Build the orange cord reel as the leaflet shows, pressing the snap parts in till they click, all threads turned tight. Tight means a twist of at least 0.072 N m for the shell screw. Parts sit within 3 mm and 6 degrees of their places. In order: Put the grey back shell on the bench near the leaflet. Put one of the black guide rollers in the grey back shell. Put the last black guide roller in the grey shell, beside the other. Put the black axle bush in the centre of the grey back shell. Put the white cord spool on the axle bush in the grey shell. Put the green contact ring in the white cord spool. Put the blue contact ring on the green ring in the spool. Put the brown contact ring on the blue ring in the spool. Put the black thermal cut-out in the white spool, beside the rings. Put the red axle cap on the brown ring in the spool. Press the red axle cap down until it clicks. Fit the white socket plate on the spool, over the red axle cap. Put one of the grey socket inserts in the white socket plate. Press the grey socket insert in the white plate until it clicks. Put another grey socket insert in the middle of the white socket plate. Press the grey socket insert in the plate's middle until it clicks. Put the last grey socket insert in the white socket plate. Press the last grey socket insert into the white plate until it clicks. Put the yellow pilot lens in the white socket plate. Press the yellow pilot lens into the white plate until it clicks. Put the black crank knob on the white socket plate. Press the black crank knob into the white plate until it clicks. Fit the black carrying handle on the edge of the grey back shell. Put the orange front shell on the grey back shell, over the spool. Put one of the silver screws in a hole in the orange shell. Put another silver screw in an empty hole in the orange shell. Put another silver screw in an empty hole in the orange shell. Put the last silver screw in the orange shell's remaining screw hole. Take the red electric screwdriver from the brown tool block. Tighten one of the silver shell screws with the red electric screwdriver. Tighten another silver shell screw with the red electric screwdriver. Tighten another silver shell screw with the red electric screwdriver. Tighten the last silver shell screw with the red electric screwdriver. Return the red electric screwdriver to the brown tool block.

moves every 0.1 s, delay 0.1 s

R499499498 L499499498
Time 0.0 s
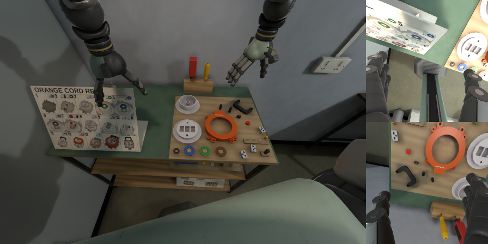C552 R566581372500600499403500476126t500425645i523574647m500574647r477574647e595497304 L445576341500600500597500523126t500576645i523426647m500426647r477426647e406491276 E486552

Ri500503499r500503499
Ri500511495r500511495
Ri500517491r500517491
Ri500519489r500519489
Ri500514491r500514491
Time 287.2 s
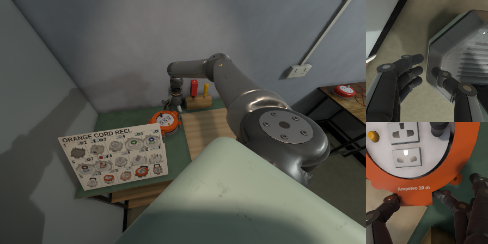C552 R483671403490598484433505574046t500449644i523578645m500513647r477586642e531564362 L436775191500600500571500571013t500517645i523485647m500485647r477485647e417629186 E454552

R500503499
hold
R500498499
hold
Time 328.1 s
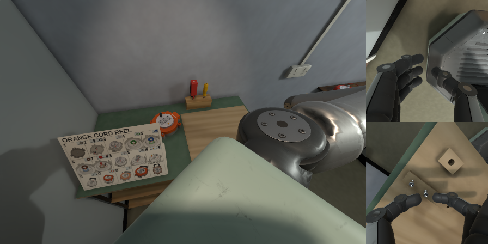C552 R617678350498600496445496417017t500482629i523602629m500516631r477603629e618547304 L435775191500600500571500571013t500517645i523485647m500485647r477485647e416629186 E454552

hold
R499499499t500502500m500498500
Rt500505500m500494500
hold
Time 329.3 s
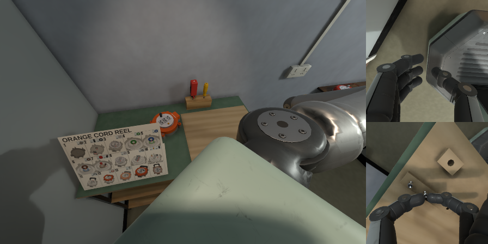C552 R617678350499600496445496417003t500487629i523600631m500508631r477602630e618547304 L435775192500600500571500571013t500517645i523485647m500485647r477485647e416629186 E454552

Rt500505497i500494505m500493496r500494505
Rt500505498i500494505r500494505
Ri500493505r500494505
Ri500493504r500494504
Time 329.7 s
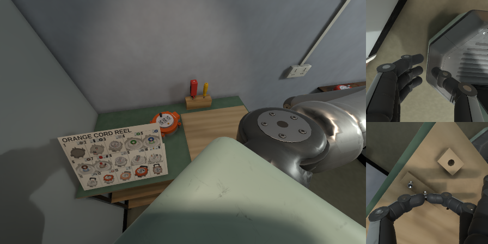C552 R617678350499600496445496417003t500487629i523594636m500508631r477595636e618547304 L435775192500600500571500571013t500517645i523485647m500485647r477485647e416629186 E454552

hold
R500499500i500494504r500497502
Ri500493504r500495503
R500499500
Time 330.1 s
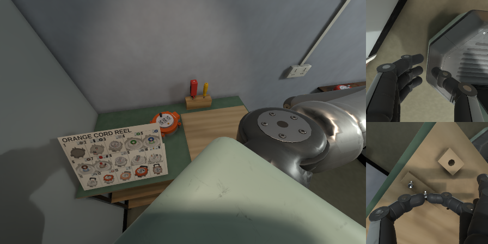C552 R617678350499600496445496417003t500487629i523587641m500508631r477589640e618547305 L435775192500600500571500571013t500517645i523485647m500485647r477485647e416629186 E454552

R500498500i500497502r500497502
R500496500i500497501r500497501
R500494499
R500491498i500499500
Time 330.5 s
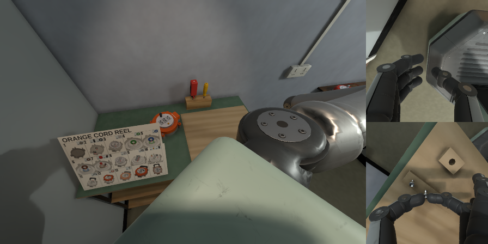C552 R617677350499600496445496417003t500487629i523581644m500508631r477584643e618547304 L435775191500600500571500571013t500517645i523485647m500485647r477485647e416629186 E454552

R499489499i500498501r500496502
R497486500
R493483501r500495502
R482484504500498500500e501496496
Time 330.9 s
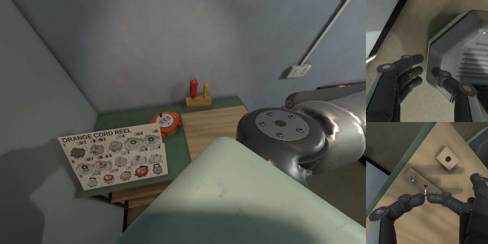C552 R617672350499600496445496417002t500487630i523579645m500508631r477580644e618544303 L435775191500600500571500571013t500517645i523485647m500485647r477485647e416629186 E454552

R470487507500496500500
R459490510500496500500
R453493512500495500500
R449495513500494500500e494506519
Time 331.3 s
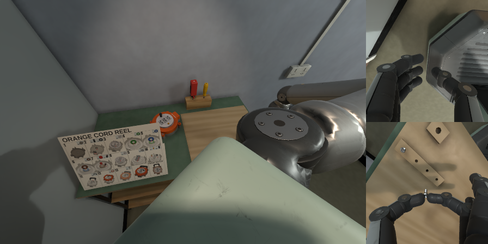C552 R602667354499600497450497414002t500487630i523578645m500508631r477578645e618543304 L435775192500600500571500571013t500517645i523485647m500485647r477485647e416629186 E454552

R449496512500494500500e491509523
R449495512500494501500e490508524
R450495512500494501500e487509527
R449495513500494500500e484508531
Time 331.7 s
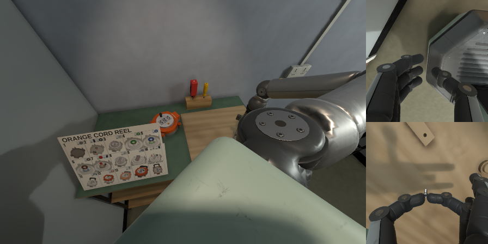C552 R580665360499600497458496409002t500487630i523578645m500508631r477578645e614545313 L435775191500600500571500571013t500517645i523485647m500485647r477485647e416629186 E454552

R450496512500495500500e482508531
R450496513500495500500e480510532
R450495512500494500500
R449494512500494500500
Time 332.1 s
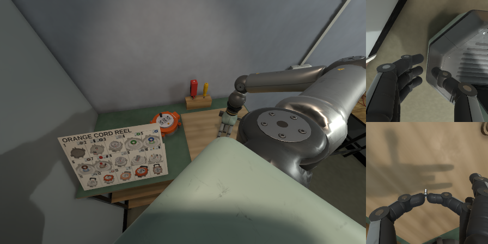C552 R558664366499600496466496406002t500487630i523578645m500508631r477578645e607550327 L435775191500600500571500571013t500517645i523485647m500485647r477485647e416629186 E454552

R450495511500494500500
R450495512500494500500
R450495512500494500500
R451495512500495500500
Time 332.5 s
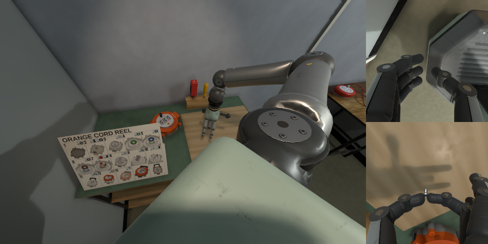C552 R536662372500600496475496403002t500487630i523578645m500508631r477578645e594553341 L435775191500600500571500571013t500517645i523485647m500485647r477485647e416629186 E454552

R449495512500495500500
R450495511500494500500
R450495512501494500500e457502522
R451496512501494500500e455500520
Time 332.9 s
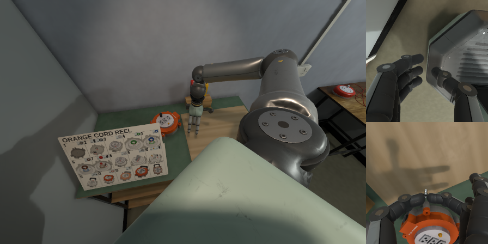C552 R514660377500600496483496402002t500487630i523578645m500508631r477578645e577557353 L435775191500600500571500571013t500517645i523485647m500485647r477485647e417629186 E454552

R453497511501495501500
R461503509500495500500
R471509506500496500500
R485513503501497500500
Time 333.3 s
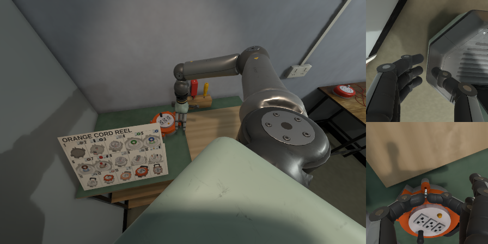C552 R495661382501600496491496400002t500487630i523578645m500508631r477578645e559557360 L436775191500600500571500571013t500517645i523485647m500485647r477485647e417629186 E454552

R497514500501498500500
R501509499
hold
hold
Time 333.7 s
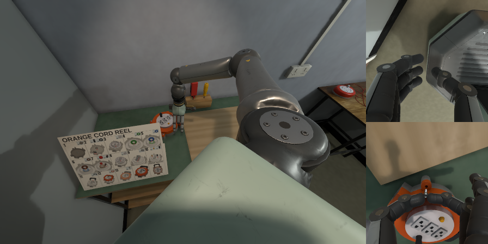C552 R493666383501600497493497400002t500487630i523578645m500508631r477578645e553560361 L436775191500600500571500571013t500517645i523485647m500485647r477485647e416629186 E454552

hold
R500500498
R501502498
R501504498
R500505499
R500504499
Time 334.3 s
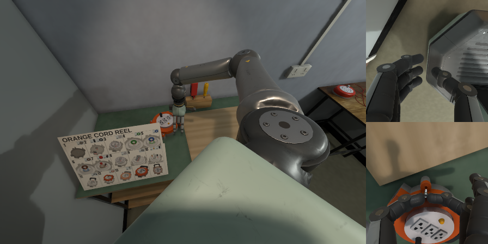C552 R493667383501600497493497400002t500487630i523578645m500508631r477578645e553560361 L436775191500600500571500571013t500517645i523485647m500485647r477485647e416629186 E454552

R500503499
hold
R501501499
R501501499
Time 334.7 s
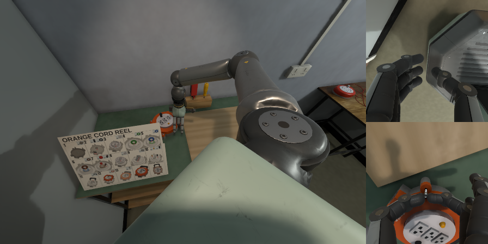C552 R493669383501600497493497400002t500487630i523578645m500508631r477578645e552561361 L436775191500600500571500571013t500517645i523485647m500485647r477485647e416629186 E454552

R500501499
hold
R500500498
hold
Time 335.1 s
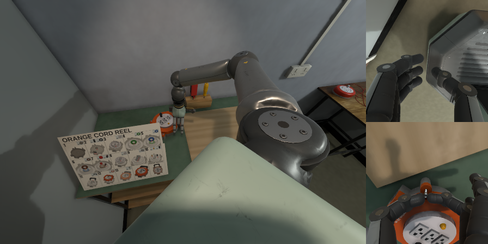C552 R493670383501600497493497400002t500487630i523578645m500508631r477578645e552562361 L436775191500600500571500571013t500517645i523485647m500485647r477485647e416629186 E454552

R501499499
hold
hold
R500499499
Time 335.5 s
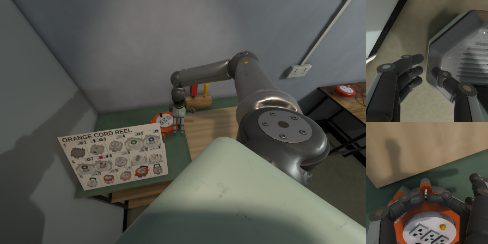C552 R493670383501600497493497400002t500487630i523578645m500508631r477578645e552562361 L436775191500600500571500571013t500517645i523485647m500485647r477485647e416629186 E454552

R500500499
R500501499
R500501499
hold
hold
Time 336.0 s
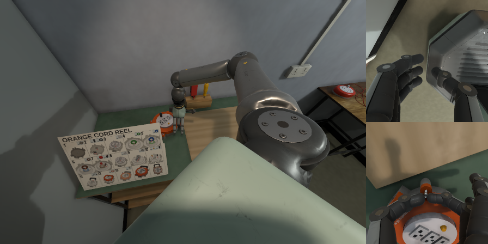C552 R493671383501600497493497400002t500487630i523578645m500508631r477578645e552562361 L436775191500600500571500571013t500517645i523485647m500485647r477485647e416629186 E454552

hold
Rt500502498m500496498
Rt500499500m500499500
Rm500501500
Rt500499500
Rt500498500m500502500
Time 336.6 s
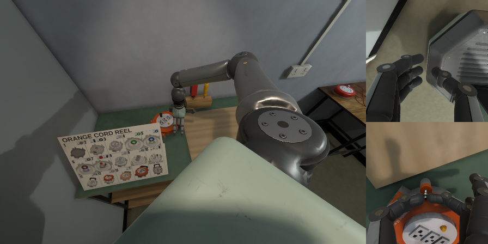C552 R493671383501600497493497400003t500487629i523578645m500508631r477578645e552562361 L436775191500600500571500571013t500517645i523485647m500485647r477485647e416629186 E454552

Rt500496500i500511494m500506500r500511494
Rt500495500i500517490m500508500r500517491
Rt500497500i500517489
Ri500513491m500504500r500513491
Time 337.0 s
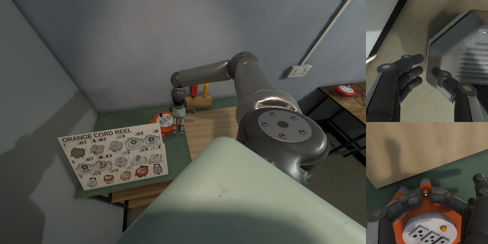C552 R493671383501600497493497400011t500484629i523586641m500512631r477586641e552562361 L436775191500600500571500571013t500517645i523485647m500485647r477485647e416629186 E454552

Ri500510492r500509493
Rr500508494
Ri500504496
R500496499i500502498r500502498
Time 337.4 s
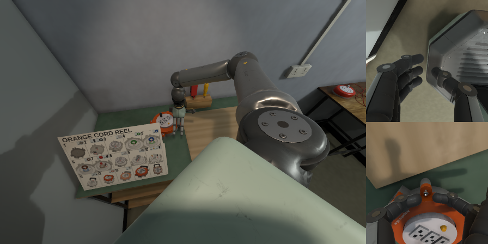C552 R493671383501600497493497400016t500482629i523600631m500516631r477601631e552562361 L436775191500600500571500571013t500517645i523485647m500485647r477485647e416629186 E454552

R501490498
R501489498r500502498
R500494499r500503497
Ri500501500
